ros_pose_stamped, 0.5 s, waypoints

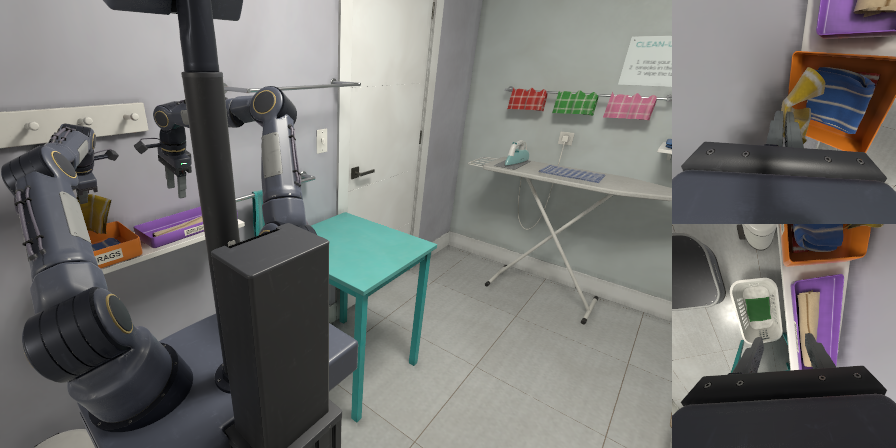R 566 -186 431, 21 0 -98, 98 0 21, 60. L 745 21 408, 51 1 -86, -86 -1 -51, 3. Base. Camera -529 267 796, 63 -66 -40, -72 -69 1
right_pose: {position: {x: 0.5660, y: -0.1860, z: 0.4313}, orientation: {x: 0.703, y: 0.704, z: 0.073, w: 0.073}}
right_gripper: {position: 0.0597}
left_pose: {position: {x: 0.7450, y: 0.0212, z: 0.4085}, orientation: {x: -0.685, y: 0.678, z: -0.187, w: 0.189}}
left_gripper: {position: 0.0032}
base: {forward: 0.0000, left: 0.0000, turn_left: 0.000}

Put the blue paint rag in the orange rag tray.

right_pose: {position: {x: 0.5663, y: -0.1859, z: 0.4310}, orientation: {x: 0.703, y: 0.704, z: 0.073, w: 0.073}}
left_pose: {position: {x: 0.7496, y: 0.0214, z: 0.3864}, orientation: {x: -0.681, y: 0.674, z: -0.201, w: 0.202}}
left_gripper: {position: 0.0041}
base: {forward: -0.0001, left: 0.0003, turn_left: 0.000}
